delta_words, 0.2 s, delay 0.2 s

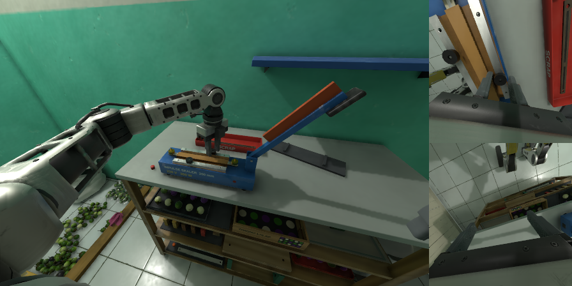R 338 205 74, 0 100 0, -93 0 38, 110. L -5 333 444, 0 100 0, 71 0 71, 34. Base. Camera 426, 0 56 83, 100 0 0

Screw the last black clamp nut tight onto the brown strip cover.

R right 0 L right 0 ccw 53 B500500500
